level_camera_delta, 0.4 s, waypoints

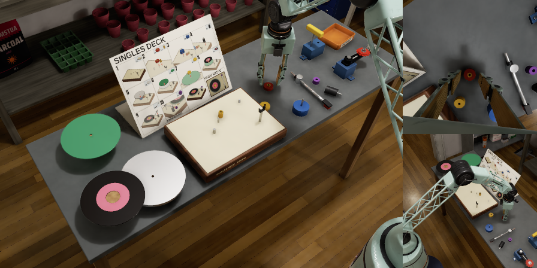R 305 1153 1281, 0 100 0, 100 0 -4, 59. Camera 1207, 1 76 64, 100 -1 0

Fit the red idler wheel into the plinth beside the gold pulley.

R500525501
